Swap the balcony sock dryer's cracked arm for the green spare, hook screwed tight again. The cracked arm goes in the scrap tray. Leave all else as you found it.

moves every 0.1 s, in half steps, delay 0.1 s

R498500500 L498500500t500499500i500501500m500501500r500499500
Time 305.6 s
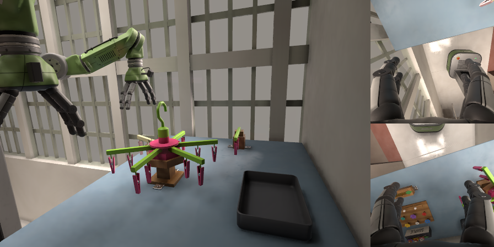C512 R428522339500600500557500582126t518426647i518574647m482574647r482426647e354475352 L448523465500600500442500418126t518574647i518426647m482426647r482574647e376483451

L500500492500524500500t500494500i500506500m500506500r500494500
L506500480500560500500t500488500i500512500m500512500r500488500
L510500472500588500500t500489500i500512500m500512500r500488500
L510502472500596500500t500491500i500511500m500511500r500489500
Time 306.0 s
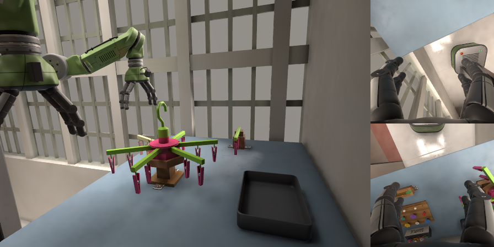C512 R428522339500600500557500582126t518426647i518574647m482574647r482426647e354475352 L450522462500600500422500437113t518565647i518435647m482435647r482565647e377483451

L508500478500598500500t500494500i500511500m500511500r500489500e510504494
L506500480500598500500t500495500i500511500m500511500r500489500e508498494
L506500480498596500500t500495500i500511500m500511500r500489500e508496494
R496502500 L506502478498598500500t500493500i500511500m500511500r500489500e508498494
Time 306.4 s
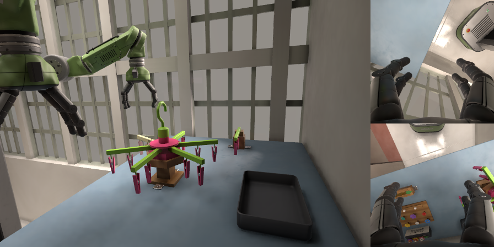C512 R429522339500600500557500582126t518426647i518574647m482574647r482426647e354475352 L452522458500600501400500502092t518556647i518449647m482449647r482551647e379484449

L508500474500598500500t500492500i500511500m500511500r500489500e510496492
L510502470500596500500t500491500i500512500m500512500r500488500e510494490
L508500476500572500500t500491500i500512500m500512500r500488500e508492492
L502500488500536498500t500491500i500505500m500505500r500495500e504494496
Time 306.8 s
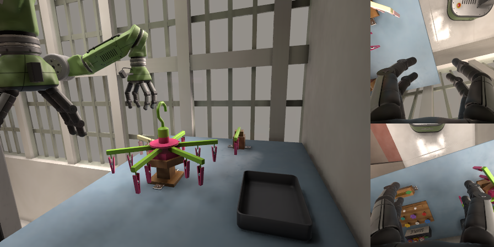C512 R428522339500600500557500582126t518426647i518574647m482574647r482426647e354475352 L454523452499600500424499565068t518546647i518462647m482462647r482538647e381484448

Lt500492500i500505500m500505500r500495500e500498500
Lt500489500
Lt500497500i500508499m500508499r500492499
Lt500488497i500521494m500521494r500479494
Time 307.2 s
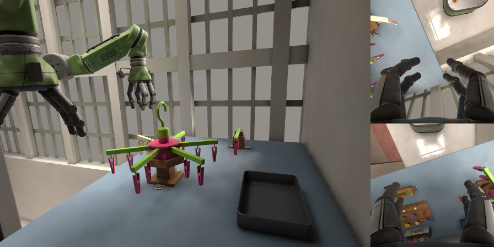C512 R428523339500600500557500582126t518426647i518574647m482574647r482426647e354475352 L454523452500600500430500571050t518534647i518468647m482468647r482532647e381483447

Lt500498500i500501500m500501500r500499500
L496500500500500500500t500498500i500494501m500494501r500506501
Lt500502501
hold
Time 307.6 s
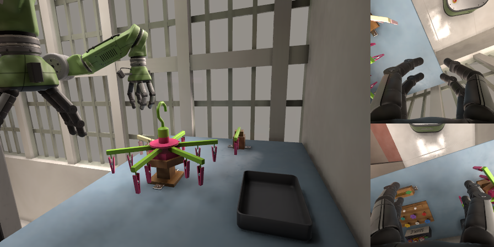C512 R428523339500600500558500582126t518426647i518574647m482574647r482426647e354475352 L454522452500600500430500571042t518530646i518472646m482472646r482528646e381483447

hold
hold
L496500498
R498490500e500490500 L496490498e500486500
R496472500e500474500 L496474500e500468500
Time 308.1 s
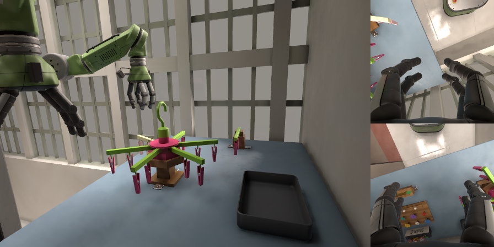C512 R428523339500600500557500582126t518426647i518574647m482574647r482426647e354475352 L454522451500600500429500571045t518531647i518470646m482470646r482530646e381483447

R496454500e500454500 L498456500e502452500
R496448498e500446500 L498446500e502446500
R498444498e502444498 L498440500e502442500
R498444498e502446500 L498444500e502444500
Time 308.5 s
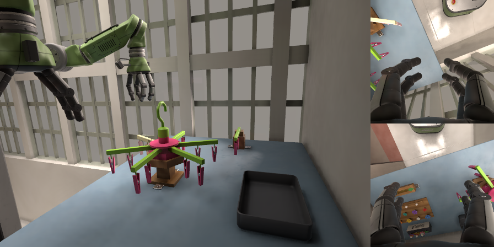C512 R428513339500600500558500582126t518426647i518574647m482574647r482426647e354467352 L454513452500600500430500571045t518531647i518470646m482470646r482530646e381475447

R498452500e500450500 L496452500e502450500
R496466500e500458500 L496468500e500462500
Re500476500 L496484500
hold
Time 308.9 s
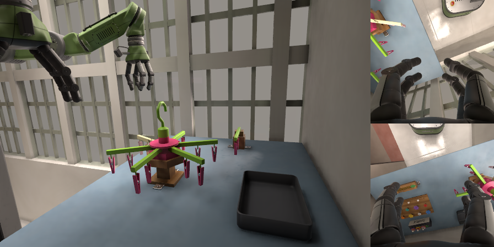C512 R428504339500600500557500582126t518426647i518574647m482574647r482426647e354457352 L454504452500600500430500571045t518531647i518470646m482470646r482530646e380465447

R498502500
hold
hold
hold
B504503500
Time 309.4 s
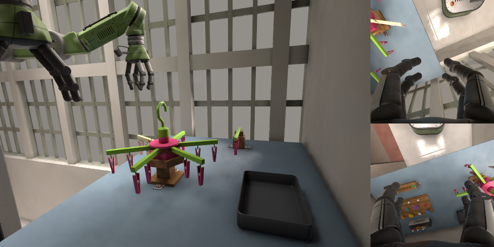C512 R429504339500600500557500582126t518426647i518574647m482574647r482426647e354456352 L454504452500600500430500571045t518531647i518470646m482470646r482530646e380464447

B512510500
B522518500
B531525500
B539531500
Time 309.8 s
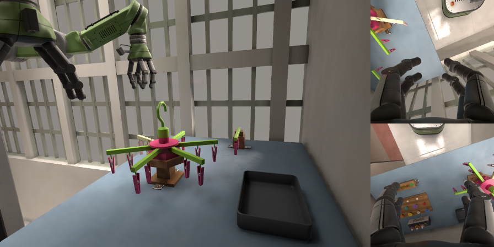C512 R433503339501600500558500582126t518426647i518574647m482574647r482426647e360456352 L458503452501600500430500571045t518531647i518470646m482470646r482530646e386464447

B546535499
B550539499
B552541499
B551541500
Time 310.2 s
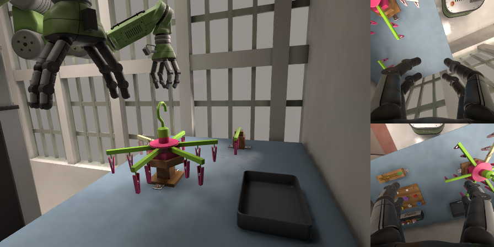C512 R457504340500600500558500582126t518426647i518574647m482574647r482426647e382456353 L482504453500600500430500571045t518531647i518470646m482470646r482530646e409464448

B550539500
B546536500
B541533499
B534527499
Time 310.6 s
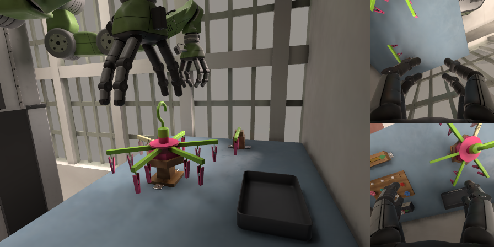C512 R483504342500600500558500582126t518426647i518574647m482574647r482426647e408456355 L509504454500600500430500571045t518531647i518470646m482470646r482530646e435464450

B526520500
B516512500
L492498498
hold
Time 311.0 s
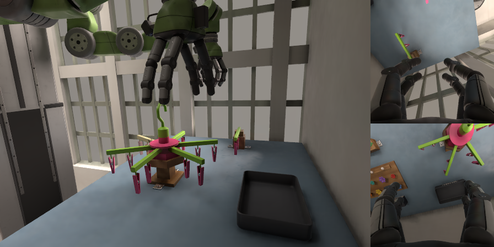C512 R498504342499600500558500582126t518426647i518574647m482574647r482426647e422457355 L524504455500600500430500571045t518531647i518470646m482470646r482530646e449464450

hold
hold
hold
hold
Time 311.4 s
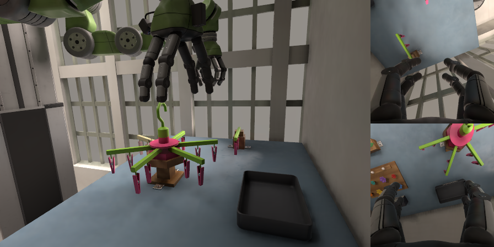C512 R496503342500600500558500582126t518426647i518574647m482574647r482426647e423457355 L522503454500600500430500571045t518531647i518470646m482470646r482530646e450464450

hold
hold
hold
R484504524500512500500t500503500i500497500m500497500r500503500
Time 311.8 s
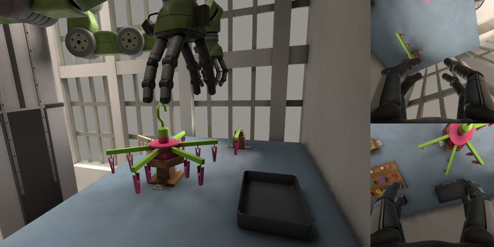C512 R498504342500600500558500582126t518426647i518574647m482574647r482426647e423456355 L524504455500600500430500571045t518531647i518470646m482470646r482530646e450464450

R476510552500528500500t500509500i500491500m500491500r500509500
R466514578500550500500t500512500i500488500m500488500r500512500
R460512592500568500500t500510500i500489500m500489500r500511500
R454508600500578500500t500507500i500489500m500489500r500511500
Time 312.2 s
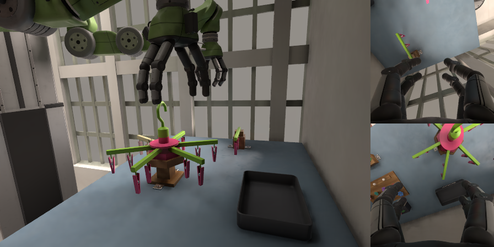C512 R494505351500600500572500569114t518435647i518565647m482565647r482435647e419462360 L524504454500600500430500571045t518531647i518470646m482470646r482530646e450464450

R454504602500580500500t500505500i500496500m500496500r500504500
R456502598500572500500t500505500i500496500m500496500r500504500
R460502590502558502500t500501500i500499500m500499500r500501500
R474502556502534502500t500503501i500487500m500487500r500513500
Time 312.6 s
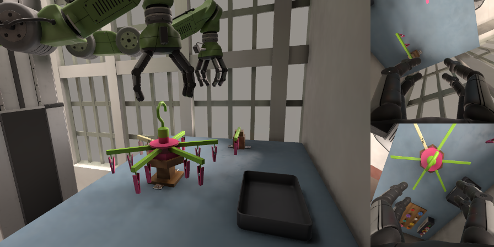C512 R485506372501600499598499522097t518443647i518556647m482556647r482444647e412470370 L523504455500600500430500571045t518531647i518470646m482470646r482530646e450464450

R490502522t500499500i500499500m500499500r500501500
Rt500501500i500499500m500499500r500501500
Rt500502499i500504499m500504499r500496499
R496500498500500500500
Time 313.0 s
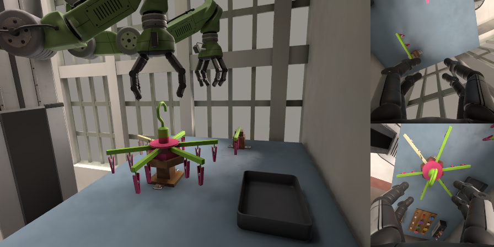C512 R482506379500600500600500507091t518444647i518552647m482552647r482448647e410471373 L523504455500600500430500571045t518531647i518470646m482470646r482530646e450464450

R496500500
R496516500t500505500i500495500m500495500r500505500
R498542500t500510500i500489500m500489500r500511500
R498566498t500513500i500487500m500487500r500513500
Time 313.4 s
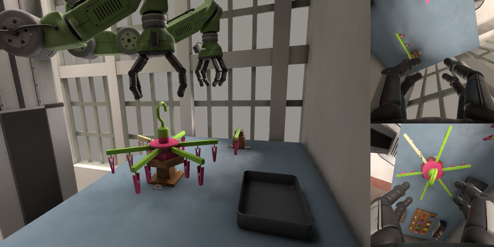C512 R482507379500600500600500506088t518448647i518552646m482552646r482448646e410472373 L523504455500600500430500571045t518531647i518470646m482470646r482530646e450464450

R500576498t500509500i500488500m500488500r500512500
R498572498i500488500m500488500r500512500
R496564500t500503500i500488500m500488500r500512500
R496550500t500507500i500488500m500488500r500512500
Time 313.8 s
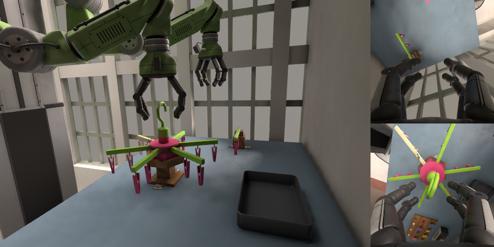C512 R482521379499600500600501507061t518460647i518537646m482537646r482463646e408480373 L524504454500600500430500571045t518531647i518470646m482470646r482530646e450464450

R498536500t500512500i500488500m500488500r500512500
R498528500t500512500i500488500m500488500r500512500
R498526500t500512500i500488500m500488500r500512500
R498520500t500512500i500495500m500495500r500505500
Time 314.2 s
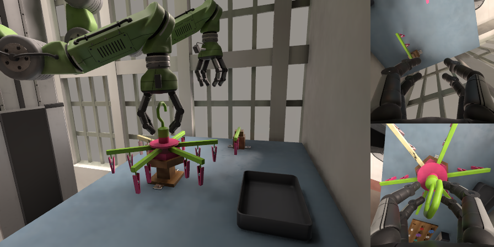C512 R482530379500600500600500507036t518471647i518523647m482523647r482477647e407484372 L523504455500600500430500571045t518531647i518470646m482470646r482530646e450464450

R496512500t500508500i500501500m500496500r500505500
Rt500503498i500492497m500494498r500506498
Rt500508495i500481492m500485493r500515493
R498500498500498500500t500514493i500471487m500477489r500522489
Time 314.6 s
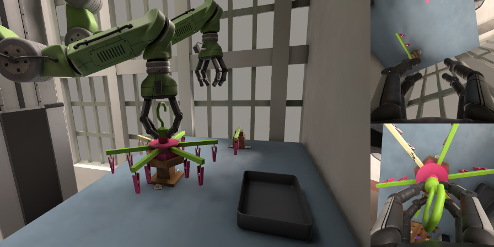C512 R482532379500600500600500507025t518480647i518521647m482515646r482485646e407485372 L523504455500600500430500571045t518531647i518470646m482470646r482530646e450464450

R498500500500494500500t500515494m500482491
R500500500500484500500t500517494i500474489m500486494r500514494
R500500500500472500500
R504500502500448500500
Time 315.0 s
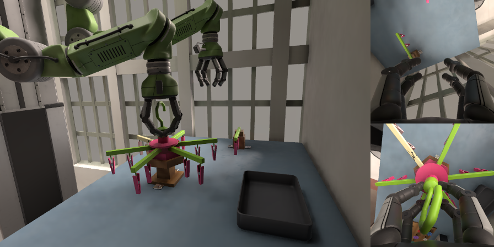C512 R482532379500600500599500512022t519479646i518517646m482505642r482494642e407485373 L524504455500600500430500571045t518531647i518470646m482470646r482530646e450464450

R510500504500414500500m500486493
R512500508500390500500
R510500510500380500500
R508500514502380500500
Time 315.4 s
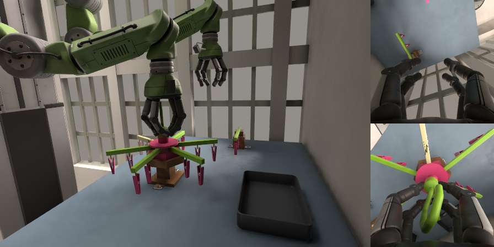C512 R485532380500600499579500562022t519480646i518518646m482505642r482495642e409482373 L523504455500600500430500571045t518531647i518470646m482470646r482530646e450464450

R504500516502380500500
R500498516500380498500
R496498516500380498500
R494500516500382500500
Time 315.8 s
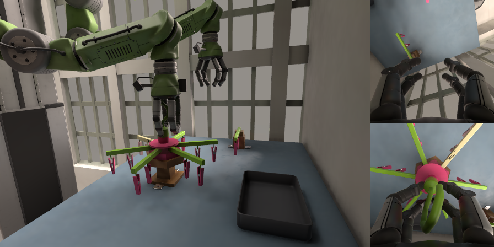C512 R486532383500600500505500600022t519480646i518518646m482505642r482495642e410480374 L524504455500600500430500571045t518531647i518470646m482470646r482530646e450464450

R492500516500380500500
R488500514500380500500
R482500512500380500500
R482498508500380500500
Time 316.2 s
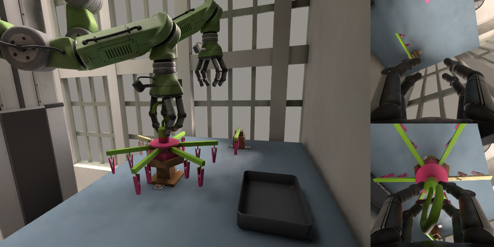C512 R485532387500600500428500570022t519480646i518518646m482505642r482495642e409478376 L523504455500600500430500571045t518531647i518470646m482470646r482530646e450464450

R480500504500380500500
R480500500500380500500
R480500498500380500500
R482498494500382500500
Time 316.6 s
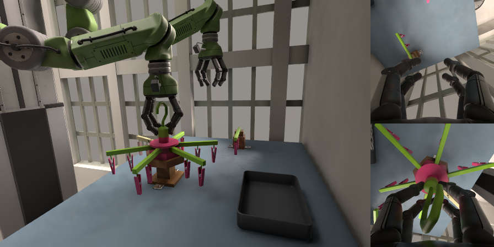C512 R481532388500600500400500491022t519480646i518518646m482505642r482495642e405478376 L523504455500600500430500571045t518531647i518470646m482470646r482530646e450464450

R482500490500380500500
R484500486500380500500
R488500484500380500500
R492500484500380500500
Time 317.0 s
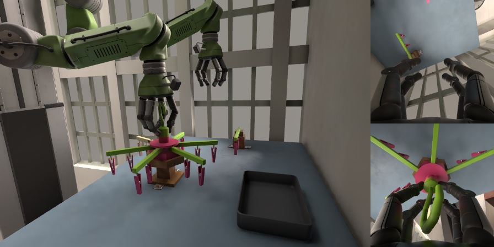C512 R478532386499600500441500419022t519480646i518518646m482505642r482495642e402476375 L523504454500600500430500571045t518531647i518470646m482470646r482530646e450464450

R494498482500380500500
R498500482500380500500
R502500484500380500500
R502500488500406500500
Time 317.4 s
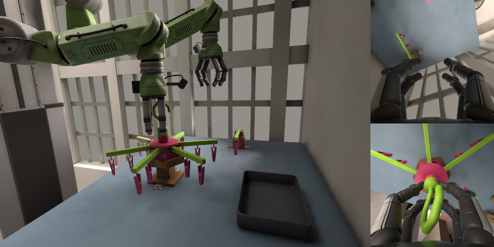C512 R477532382499600500522500402022t519480646i518518646m482505642r482495642e401474373 L523504454500600500430500571045t518531647i518470646m482470646r482530646e450464450

R500500494500452500500
Re498466498
hold
Re496476500
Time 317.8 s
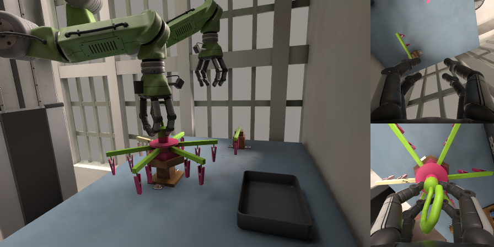C512 R478532381499600499560500420022t519480646i518518646m482505642r482495642e402471373 L524504454500600500430500571045t518531647i518470646m482470646r482530646e450464450

hold
R496500500
hold
Rt500509497i500486495m500493497r500507497
R496500500500504500500t500501500i500499500m500499500r500501500
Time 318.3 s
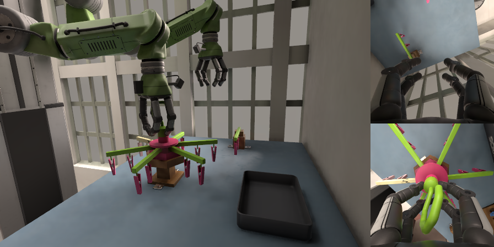C512 R478532381499600499560500420022t519480646i518518646m482505642r482494642e402469373 L524504455500600500430500571045t518531647i518470646m482470646r482530646e450464450

R494500502500518500500t500499500i500501500m500501500r500499500
R494500504502534498500t500498500i500501500m500501500r500499500
R494500508502560498500t500498499i500501499m500502499r500498499
R494500512500590500500t500497500i500501500m500502500r500498500e498506504
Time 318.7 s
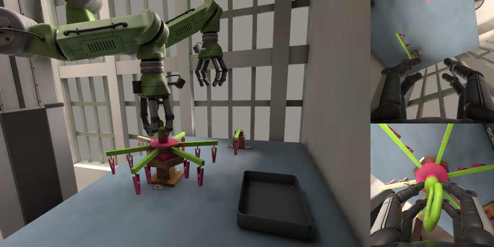C512 R478532381500600500545500411027t519478646i518521647m482507643r482493643e401470373 L523504455500600500430500571045t518531647i518470646m482470646r482530646e450464450

R496500518500612500500t500493500i500506499m500514502r500486502e502504508
R498502518500620500500i500507500m500516503r500484503
R502502518500622500500t500497501i500505500m500515503r500486503
R506500516500622500500t500501501r500491502
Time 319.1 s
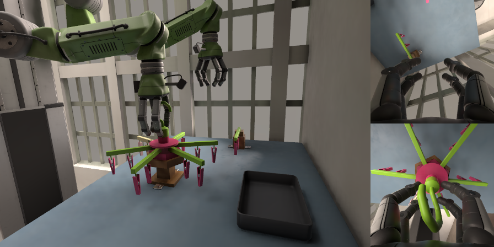C512 R477532385500600500469500405039t519471646i518526646m482520645r482480645e401471374 L523504455500600500430500571045t518531647i518470646m482470646r482530646e450464450

R508500514500620500500t500502500m500505501
R512500510500620500500
R514500508500622500500
R516502504500622500500r500499500
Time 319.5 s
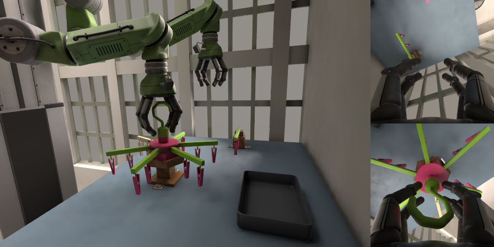C512 R480532388499600500408499462038t519473646i518527647m482526646r482474647e404474375 L523504455500600500430500571045t518531647i518470646m482470646r482530646e450464450

R516502500500622498500
R516500494500622498500
R512500492500620500500
R512500488500620500500
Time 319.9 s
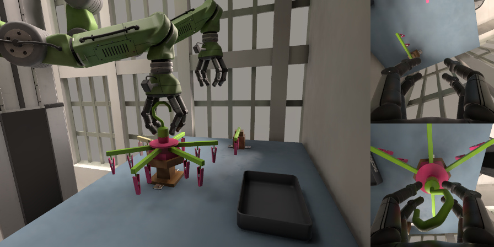C512 R484532387500600500411500546038t519473646i518527647m482527646r482473647e407476376 L523504455500600500430500571045t518531647i518470646m482470646r482530646e450464450

R510502486500620500500
R506500484500622500500
R502500482500622500500
R498500482500622500500
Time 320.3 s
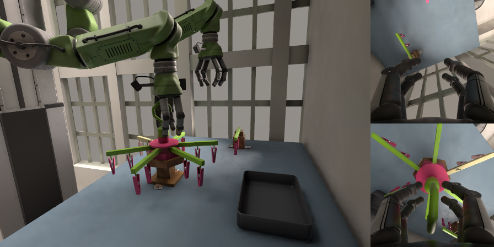C512 R486532385500600500478500598038t519473646i518527647m482527646r482473647e410477375 L523504455500600500430500571045t518531647i518470646m482470646r482530646e450464450

R494502482500620500500
R492502482500620500500
R488502484500620500500
R484500486500622500500
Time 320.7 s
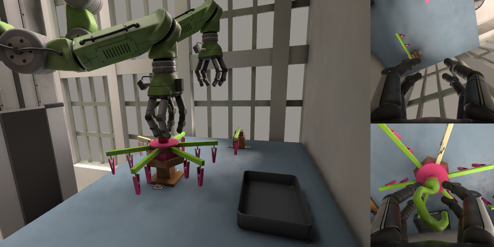C512 R485532381500600500560500580038t519473646i518527647m482527646r482473647e409480373 L523504455500600500430500571045t518531647i518470646m482470646r482530646e450464450

R482500490500622500500
R480502494500622500500
R482502496498594500500
R490502498500548500500
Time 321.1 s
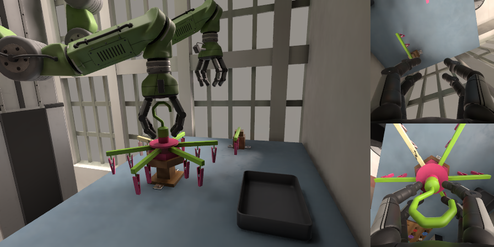C512 R482532379500600500600500507038t519473646i518527647m482527646r482473647e407484372 L523504455500600500430500571045t518531647i518470646m482470646r482530646e450464450

R496500500500514500500
hold
hold
R500502500500492500500t500505500i500495500m500495500r500505500
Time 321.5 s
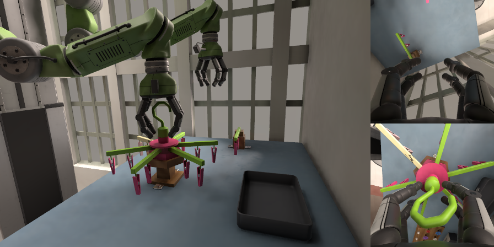C512 R481532379500600500600500495038t519473646i518527647m482527646r482473647e406485372 L523504455500600500430500571045t518531647i518470646m482470646r482530646e450464450

R500502500500484500500t500511500i500489500m500489500r500511500
R502502500500472500500t500508500i500491500m500492500r500508500
R504500500500458500500t500503499i500494498m500494498r500506498
R510500502500428500500t500506497i500490496m500492496r500508496
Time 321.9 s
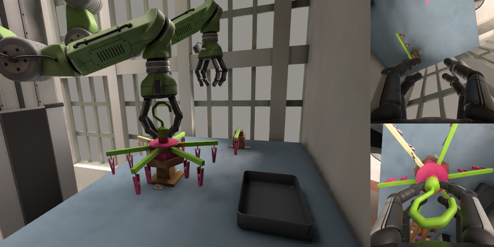C512 R482532379500600500600500510026t519480647i518521647m482518646r482481647e406484372 L523504455500600500430500571045t518531647i518470646m482470646r482530646e450464450

R514502506500398500500t500510496i500484494m500487495r500513495
R514500510500382500500m500490496e512476504
R510500512500380498500t500512496i500484494m500492497r500508497
R508500516502380498500m500496499r500504499
